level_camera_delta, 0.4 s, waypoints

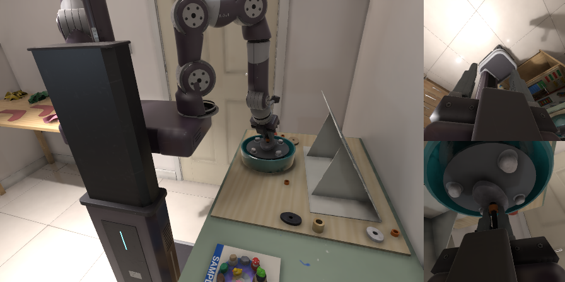R 203 447 858, 29 85 43, -82 0 57, 16. L -519 361 1083, 0 100 0, 94 0 33, 66. Base. Camera 1367, -3 47 88, 100 6 0

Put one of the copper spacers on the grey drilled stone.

R499507499500500500484 L500500500500500500500
